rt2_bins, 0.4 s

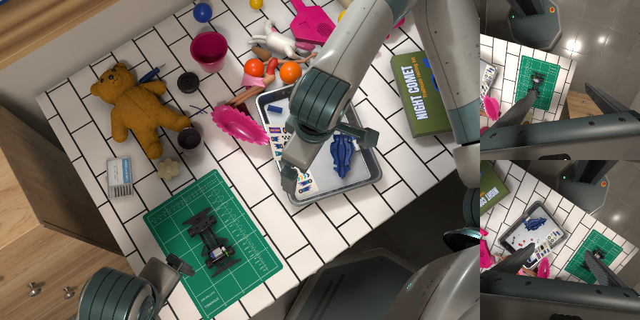R 407 -172 260, 0 0 -100, 0 100 0, 128. L 484 196 276, 0 0 -100, 0 100 0, 128. Camera 314 103 1099, 23 -23 -94, -84 -53 -7

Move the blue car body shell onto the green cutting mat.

0 125 121 128 128 128 123 0 132 119 128 128 128 123 0
